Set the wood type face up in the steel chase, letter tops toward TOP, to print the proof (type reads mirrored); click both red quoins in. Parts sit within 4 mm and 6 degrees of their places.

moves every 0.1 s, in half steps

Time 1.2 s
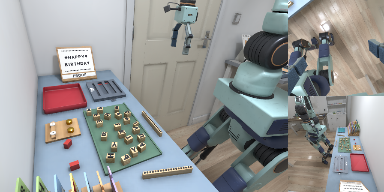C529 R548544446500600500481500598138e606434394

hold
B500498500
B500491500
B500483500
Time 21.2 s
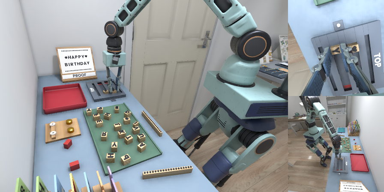C529 R473596440500600500412500453023e534467421

hold
R500506500500500500510
R500506500500500500507
hold
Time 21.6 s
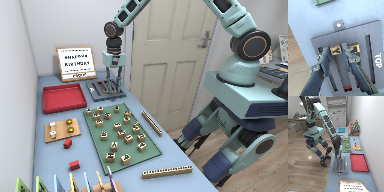C529 R473597440500600501412501453030e534467421

hold
R499496498
R499490498
R503478495
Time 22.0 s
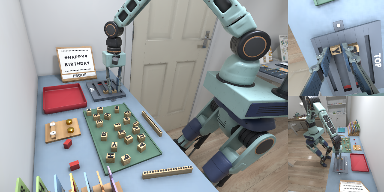C529 R473596440500600500412500453030e534467421

R506464487500498500500
R513462464500496500500
R526470432500492500500
R537484408499490498500e529468453
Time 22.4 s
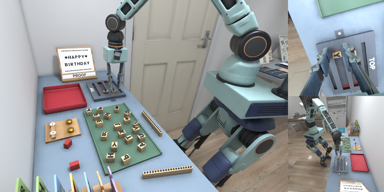C529 R476589432500600500413500450030e540460417

R544494391499488498500e528470444
R550498378499488498500e529472442
R550498378500488500500
R550500378500488500500
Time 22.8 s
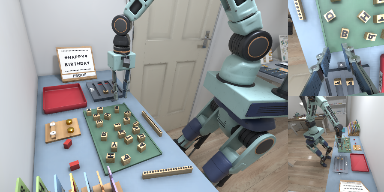C529 R486588406500600500418500443030e546454404

R550500378499486498500
R550500378499486498500
R550500378499488498500
R549500381499488498500
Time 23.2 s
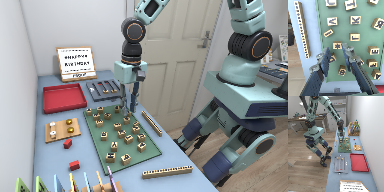C529 R495588382500600500424500435030e552451393

R549500381497488499500e524500446
R546504390498488501500e520504447
R539510403500490500500
R526514432499492498500
